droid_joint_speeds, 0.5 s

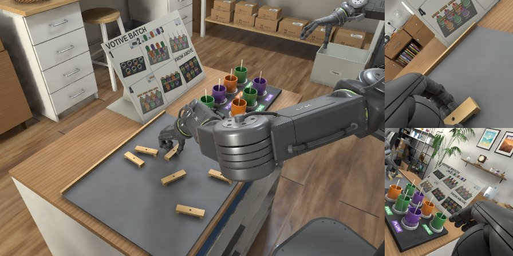R joints 82 71 -84 93 139 -52 -46, 520 -256 187, -3 44 -90, 59 73 34, 81, tips 13 -10 103, 18 89 104, 3 90 105, -11 90 102, -24 88 86. L joints 98 85 -124 110 43 -45 68, 469 439 25, 0 1 -100, -95 -32 0, 18, tips 13 -24 105, 20 -54 106, 5 -55 105, -8 -33 55, -18 -33 50. Torso joints 634. Base. Camera -129 807 662, 63 -46 -62, -59 -81 1

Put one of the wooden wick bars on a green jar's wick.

[0.00, 0.00, 0.00, 0.00, 0.00, 0.00, 0.00, 0.00, 0.000, 0.000, 0.000, 0.000, 0.000, 0.000, 0.000, 0.000, 0.000, 0.000, 0.000, 0.000, 0.000, 0.000, 0.000, 0.00, 0.00, 0.00, 0.00, 0.00, 0.00, 0.00, 1.00, 0.002, -0.016, -0.005, -0.001, 0.010, -0.003, 0.000, 0.007, -0.003, 0.000, -0.002, -0.002, 0.002, 0.000, -0.002, 0.000, 0.000, 0.000, 0.000]
